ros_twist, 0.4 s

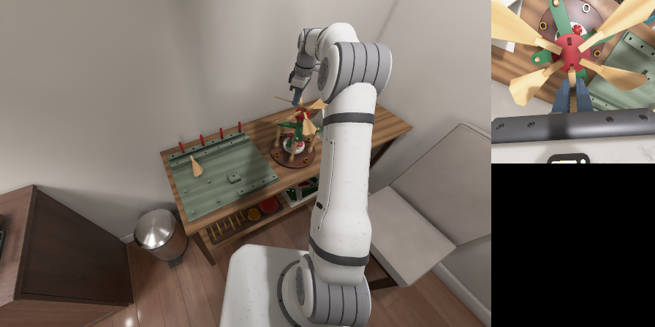R 714 35 292, -1 0 -100, -93 37 1, 9. Camera -2 159 776, 61 7 -79, 12 -99 0

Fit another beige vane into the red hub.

twist: {linear: {x: 0.000, y: -0.006, z: -0.006}, angular: {x: -0.01, y: 0.00, z: -0.03}}
gripper: {position: 0.000}
